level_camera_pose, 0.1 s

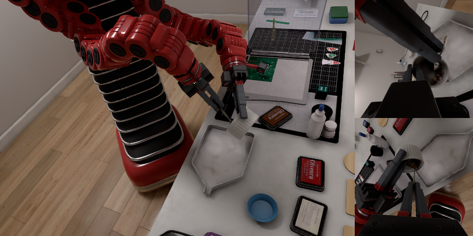R 16 520 516, 42 91 4, -85 40 -34, 7. L 76 517 461, -2 32 -95, -28 91 31, 9. Camera 646, -14 72 68, 98 19 0
R504630379542591504415540466007 L519629365498532405472591531009

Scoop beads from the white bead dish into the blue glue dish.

R503631379537593494418530451000 L519629365498532405473591531000
